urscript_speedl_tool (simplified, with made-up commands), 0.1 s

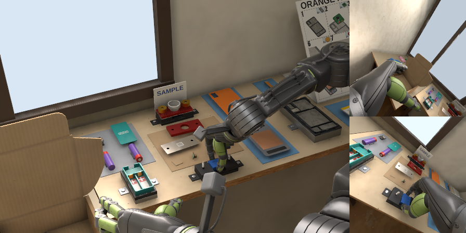R 65 874 1098, -4 100 1, -38 -2 92, 14, tips 15 27 124, 15 67 125, 6 45 63, -10 43 56, -22 41 51. L -80 611 666, -12 38 91, 99 9 9, 96, tips 15 12 123, 21 -106 124, 4 -106 125, -13 -107 122, -28 -104 102. Base. Camera 900, -2 56 83, 100 4 0

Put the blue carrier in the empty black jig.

right: speedl(in_tool([-0.003, -0.012, 0.003, 0.00, 0.00, 0.00]), a=5)
right: rq_move(255)
right: set_thumb([0.000, 0.000, 0.000])
right: set_index([0.000, 0.000, 0.000])
right: set_middle([0.000, 0.000, 0.000])
right: set_ring([0.000, 0.000, 0.000])
right: set_little([0.000, 0.000, 0.000])
left: speedl(in_tool([0.000, 0.000, 0.000, 0.00, 0.00, 0.00]), a=5)
left: rq_move(0)
left: set_thumb([0.000, 0.000, 0.000])
left: set_index([0.000, 0.000, 0.000])
left: set_middle([0.000, 0.000, 0.000])
left: set_ring([0.000, 0.000, 0.000])
left: set_little([0.000, 0.000, 0.000])
set_base([0.000, 0.000, 0.00])
